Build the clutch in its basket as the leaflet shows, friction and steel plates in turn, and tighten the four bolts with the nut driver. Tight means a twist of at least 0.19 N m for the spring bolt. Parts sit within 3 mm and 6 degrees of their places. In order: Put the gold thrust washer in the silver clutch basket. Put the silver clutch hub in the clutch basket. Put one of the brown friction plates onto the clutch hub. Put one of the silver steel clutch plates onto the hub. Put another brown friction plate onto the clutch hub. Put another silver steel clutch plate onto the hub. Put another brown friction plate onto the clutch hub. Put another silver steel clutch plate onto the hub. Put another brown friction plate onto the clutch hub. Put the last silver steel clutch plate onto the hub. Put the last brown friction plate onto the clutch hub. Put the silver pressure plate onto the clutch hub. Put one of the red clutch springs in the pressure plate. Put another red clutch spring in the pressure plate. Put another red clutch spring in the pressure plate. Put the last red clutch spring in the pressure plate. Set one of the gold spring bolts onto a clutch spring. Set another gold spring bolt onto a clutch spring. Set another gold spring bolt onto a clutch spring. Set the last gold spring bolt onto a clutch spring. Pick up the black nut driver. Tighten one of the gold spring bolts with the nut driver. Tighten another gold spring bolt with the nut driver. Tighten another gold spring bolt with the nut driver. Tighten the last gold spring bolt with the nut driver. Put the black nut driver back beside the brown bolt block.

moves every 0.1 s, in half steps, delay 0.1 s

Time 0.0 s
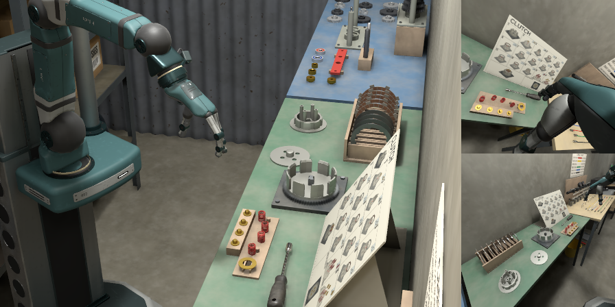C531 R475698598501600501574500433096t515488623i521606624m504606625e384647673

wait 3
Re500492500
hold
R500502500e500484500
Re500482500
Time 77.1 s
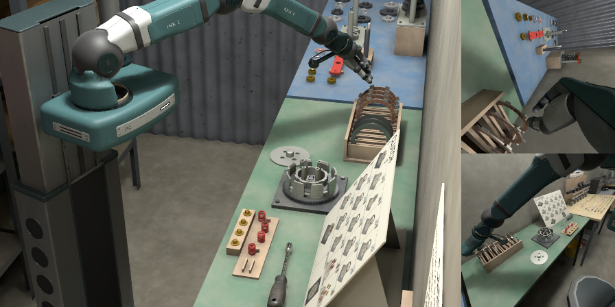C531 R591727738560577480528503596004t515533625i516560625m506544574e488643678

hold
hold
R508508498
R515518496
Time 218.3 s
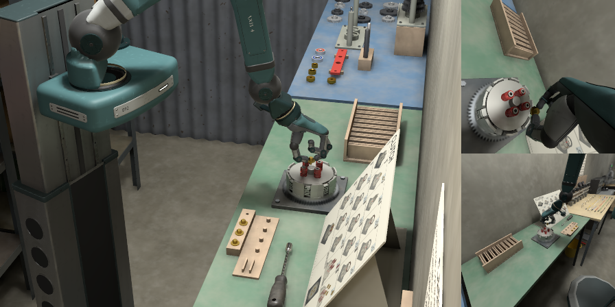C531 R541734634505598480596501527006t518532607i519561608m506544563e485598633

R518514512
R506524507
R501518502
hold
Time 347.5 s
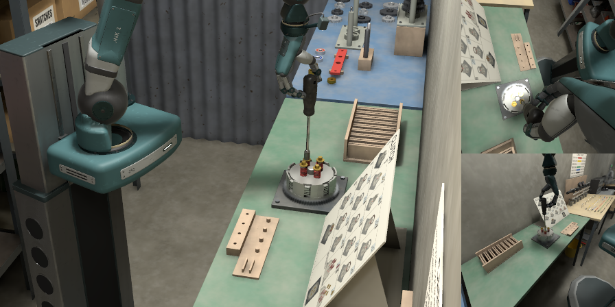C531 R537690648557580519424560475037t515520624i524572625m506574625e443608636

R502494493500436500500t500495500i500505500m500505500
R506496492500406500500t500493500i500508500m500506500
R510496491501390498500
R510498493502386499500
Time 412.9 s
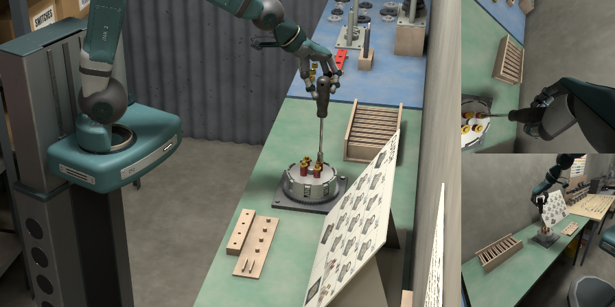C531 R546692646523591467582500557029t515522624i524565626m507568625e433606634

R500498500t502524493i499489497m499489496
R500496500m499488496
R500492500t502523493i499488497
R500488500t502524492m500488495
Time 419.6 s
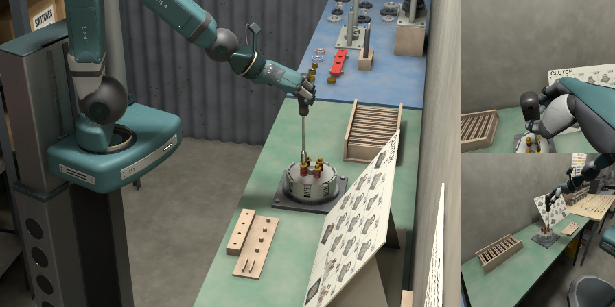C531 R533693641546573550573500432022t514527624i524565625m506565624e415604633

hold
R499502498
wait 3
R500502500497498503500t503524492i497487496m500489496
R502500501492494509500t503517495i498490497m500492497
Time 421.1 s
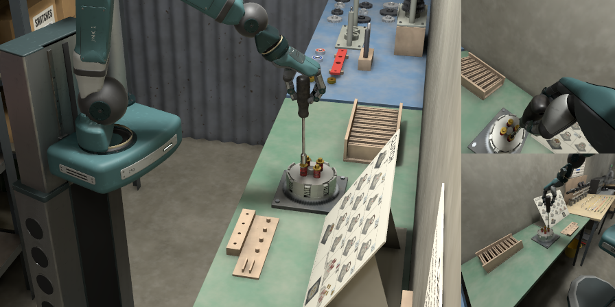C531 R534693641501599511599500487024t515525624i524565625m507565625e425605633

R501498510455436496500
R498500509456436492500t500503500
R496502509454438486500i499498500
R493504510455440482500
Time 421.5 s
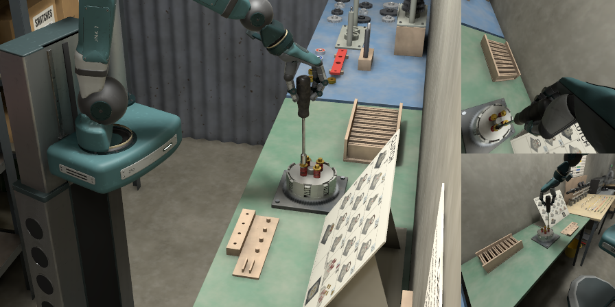C531 R535693641508598480594500534025t515525625i524565625m507565624e424604633

R490504509455442475500i500498500m500500501
R490506509457448473500
R493508506474468481500
R499508502490488493500
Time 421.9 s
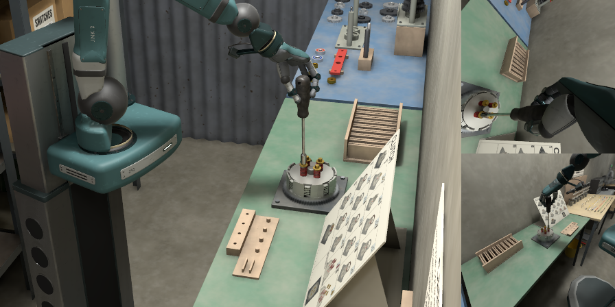C531 R534693642533586461576500565025t515525625i524566626m507565625e420604633

R502508499
R500508500
hold
R500504500
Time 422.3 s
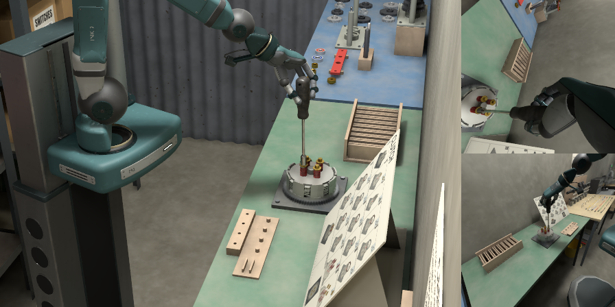C531 R534694642538583459573500569025t515525625i524565626m507565626e420604633

hold
hold
hold
R501502496500502500500
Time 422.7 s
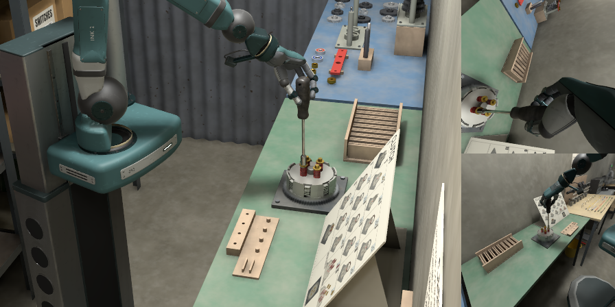C531 R534695642538583459573500569025t514525625i524565626m507566626e420604633

R504504491
R507504488500504500500
R507504488
R505504490
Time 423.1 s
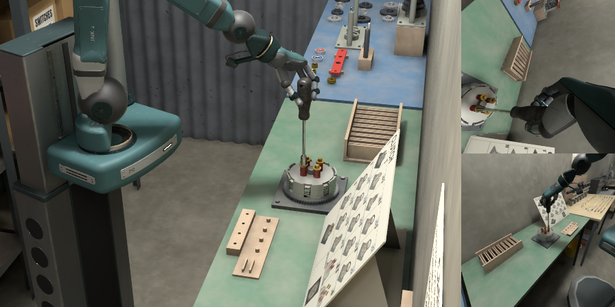C531 R535695641538583459574500567025t514525625i524565625m507566626e420604633

hold
hold
Rt502503499m499499499
hold
hold
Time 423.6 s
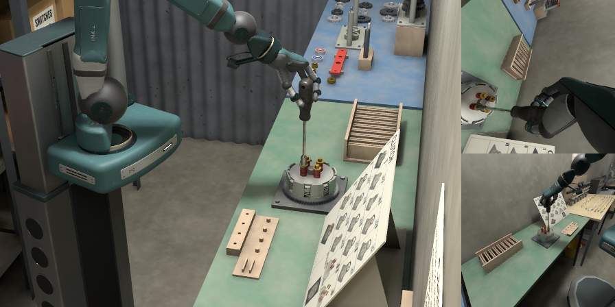C531 R535695640538583458574500567025t514526624i524565625m506565625e421604633

R500500500t501502500
R500498500499500502500t500501500i500499500
R500496500491492507500t500499500i500501500m500501500
R501494502481480512500t500497500i500504500m500504500
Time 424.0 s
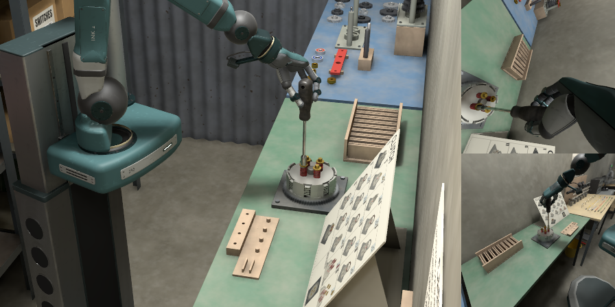C531 R535695640537582457573503569026t514525624i524566626m506565625e421604633

R499490504462460521500t500495500i500505500m500506500
R497486505449440531500t500486500i500515500m500515501
R497486503445428539500t501489500
R499488502447422540500t501493500i500509500m500509500
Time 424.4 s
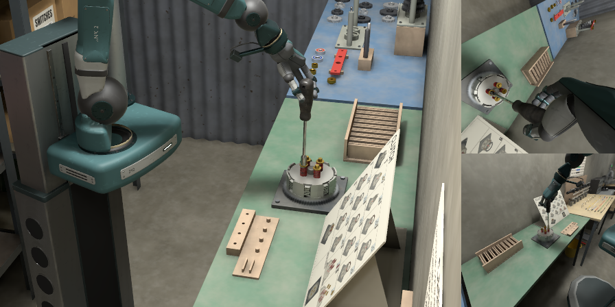C531 R535692640540575447545535582045t514516625i524576626m506576626e424604633

R498488501453420540500
R498488499460416541500
R497488497467414543500
R498490494473414543500
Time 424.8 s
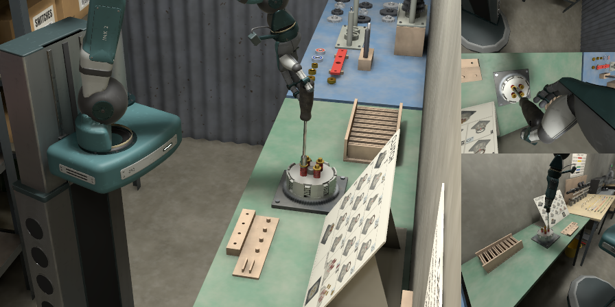C531 R535689641552571452473567570055t515512625i524581626m506582625e435606635

R498490492481412541500
R499492490487408535500
R499496488492404523500
R497502488496408509500
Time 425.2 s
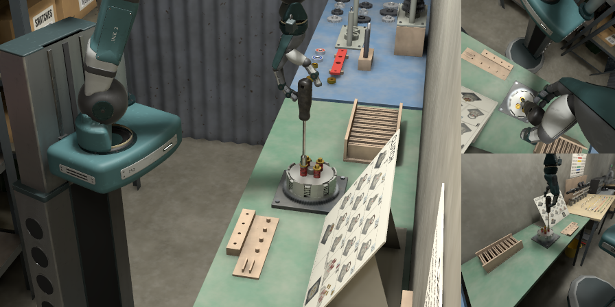C531 R535688640556579476428561532055t515512625i524581626m506582625e441608636

R496502493501442502500
R498500499500478500500
hold
hold
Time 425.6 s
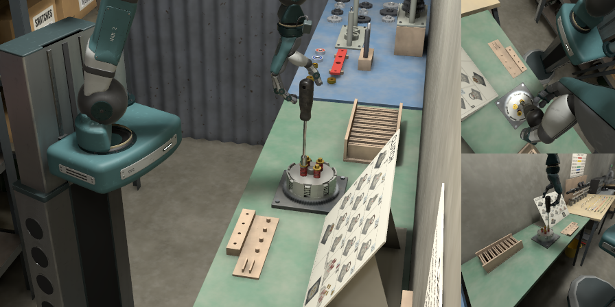C531 R534688640560580496420560505055t515512625i524581626m506582625e441607635

Rt500506500i500495500m500495500
hold
Ri500494500m500495500
Rt500504500i500494500m500495500
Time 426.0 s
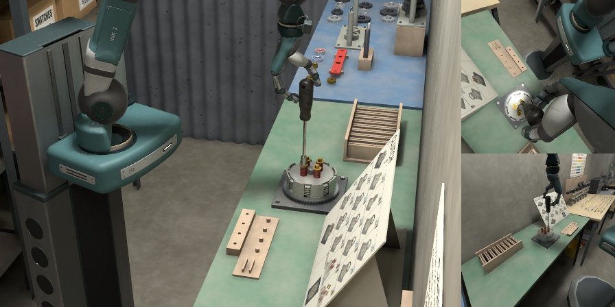C531 R535688640560580496420560505045t515517625i524577626m506577625e441607635

Rt500504500i500494500m500495500
Rt500504500i500493500m500495500
Rt500499500i499499500m500495500
Rt500503499i499497499m500499499
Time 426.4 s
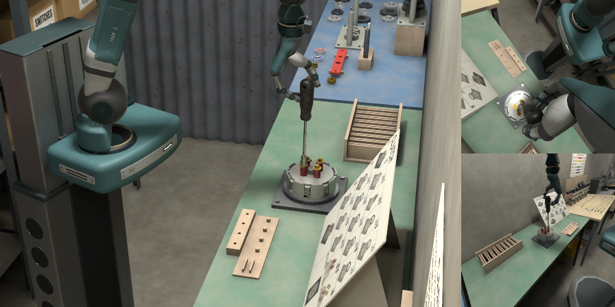C531 R534688640560580496420560505039t515518625i525572626m506572625e441607635

Rt500508499i499495499m500498499
Rt501513498i499494499m500497499
R500500500499508498500t501509499
R503500503499546498500
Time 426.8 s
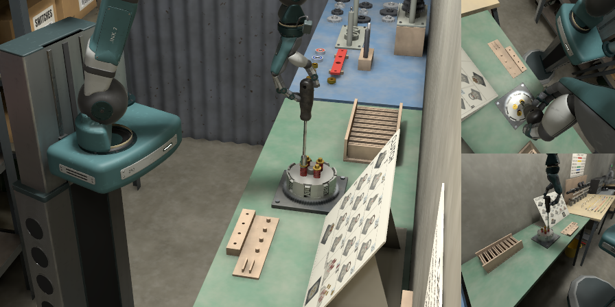C531 R534688640560580495420560507037t515520624i524572626m506573625e441607635

R505500509500590500500t500508499m500495499
R508502512500612500500t500509499
R510502512499618498500t501510498i500494498m500494498
R510500507499618498500t502512498i500493498
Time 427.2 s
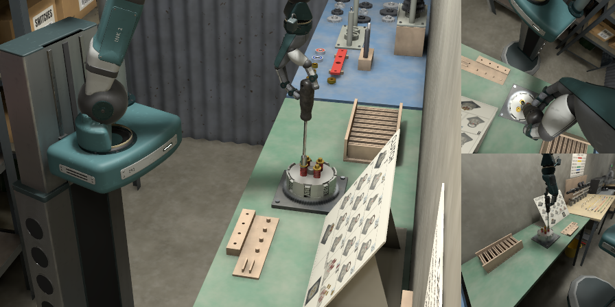C531 R535688641545580461438560552037t514519624i524571626m506572625e445609636

R512500505499618498500
R513500502499618498500i499494499
R512500499499618498500
R513500494499618498500
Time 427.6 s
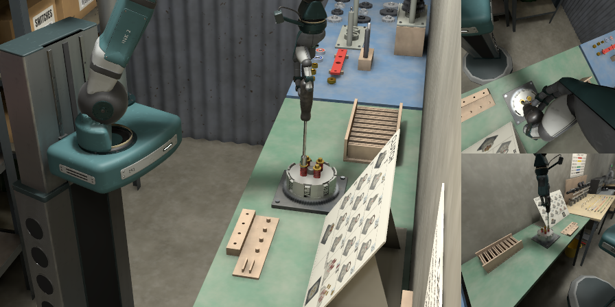C531 R536688641500580440499560580037t515520624i524571625m506573625e452612638

R512502492499618498500
R510502493500618500500
R507500490500618500500
R505500488500618500500
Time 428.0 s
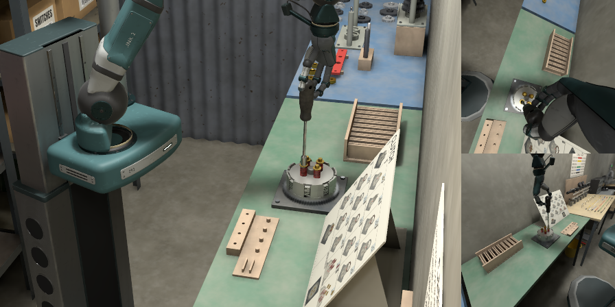C531 R536688641455580460559560553036t515520624i524571625m506573625e458614636

R502500487500618500500
R501500487500618500500
R498500486500616500500
R494500487500616500500
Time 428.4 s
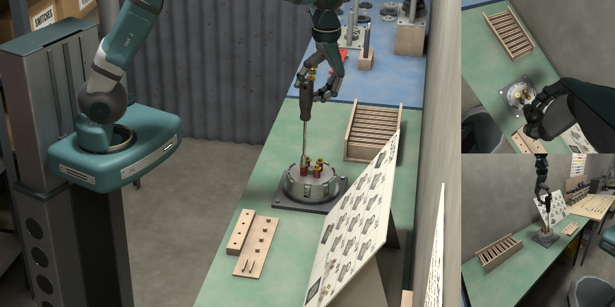C531 R537689640441580508579560490036t515520624i524571625m506573625e457614634

R490500488500618500500
R489500491500618500500
R488500493501618502500
R488500495501618502500
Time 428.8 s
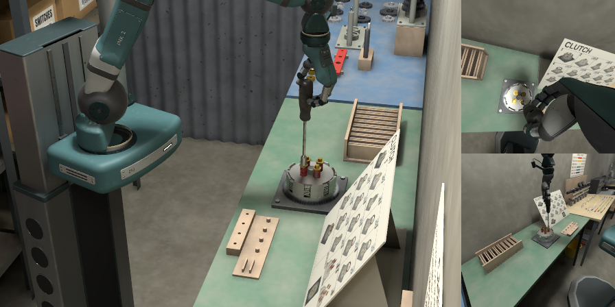C531 R536689639467580550545560434036t515520624i524571625m506573625e451611632

R489500499501618502500
R488500501501618502500
R487500504501618502500
R488502508500618500500
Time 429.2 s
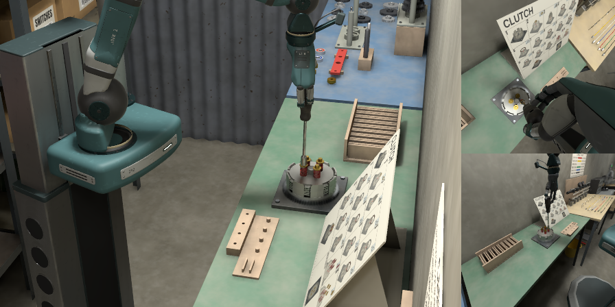C531 R535689639516580558479560423036t515520624i524571625m506573625e444608632

R490502509500618500500
R493502510500618500500
R497500511500610500500
R500500508500570500500
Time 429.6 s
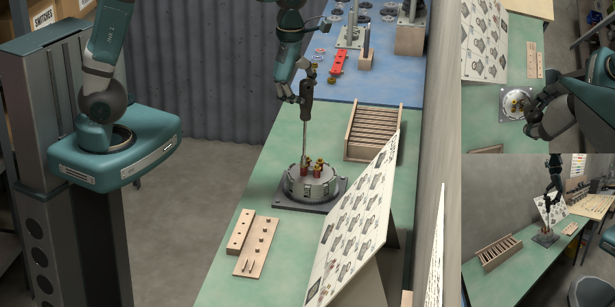C531 R534689640556580521425560472036t515520624i524571625m506573625e439607634

R501500504500528500500
hold
hold
Rt502508499i499496499m500495499
R502498499499496498500t501503500i500499500m500498500
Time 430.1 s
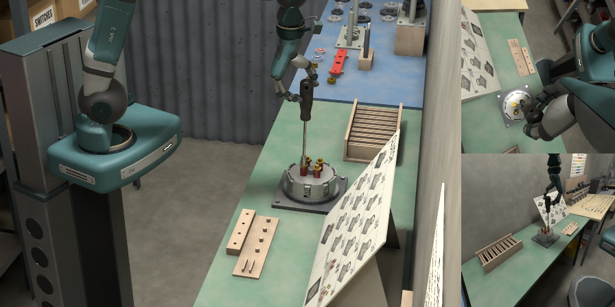C531 R534689640558580514422560481036t515520624i524571625m506573625e440607635

R501496498499484498500t500499500i500501500m500501500
R503496495500466500500t500497500i500503500m500503500
R504496493500432500500t500495500i500505500m500505500
R505496490500402500500t500492500i500509500m500507500
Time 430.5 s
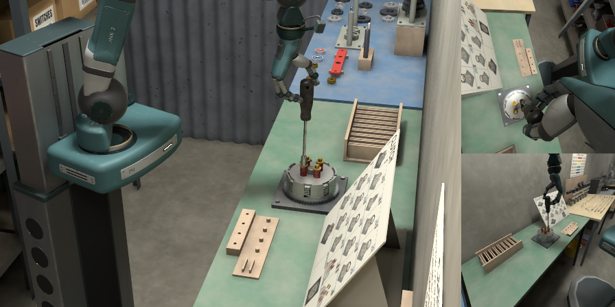C531 R535688640556580521425560472040t515519624i524573626m506574625e440607634

R507498490500388500500t500495500
R510500491500386500500i499504500
R511500495499384498500
R512500497501384498500
